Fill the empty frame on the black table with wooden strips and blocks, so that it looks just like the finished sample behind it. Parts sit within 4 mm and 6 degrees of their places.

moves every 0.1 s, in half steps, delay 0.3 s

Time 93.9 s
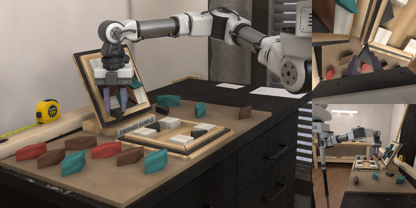C515 R473584559499600501600501498036e559526594

R590516541499462497500
R584518543498464499500
R581522542498464499500
R573522539501462498500
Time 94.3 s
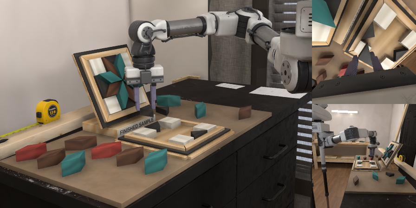C515 R494586566500600501597500526036e580528601

R564522536501462498500
R556522533500464500500
R549520530498464499500
R536518524498464499500
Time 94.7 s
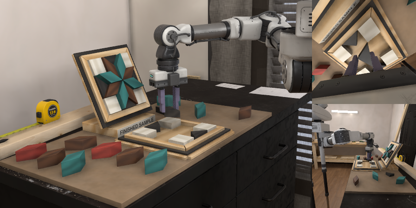C515 R513592576500600501584500555036e598534603

R526514518500464500500
R516510510501472498500
R507504505501480498500
R502502501
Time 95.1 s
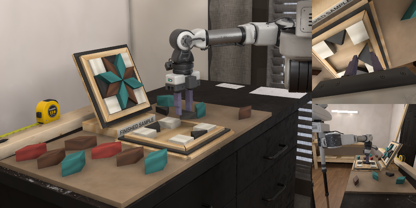C515 R521595581499600500569501573036e609538603

R500500500500496500500
R500500500
hold
R500504500
